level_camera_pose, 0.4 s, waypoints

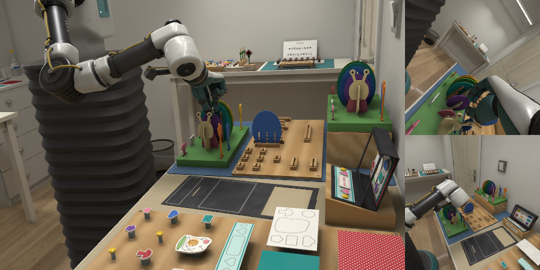R 0 261 996, 21 96 20, 25 -25 93, 13, tips 15 33 125, 24 61 126, 6 61 125, -10 40 66, -21 39 60. Base. Camera 383, -3 31 95, 100 9 0
R500565499521596520525475593013t500500500i500500500m500500500r500500500l500500500 B500500500

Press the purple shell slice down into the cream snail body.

R500567499521596520525475594013i500500499l501500499
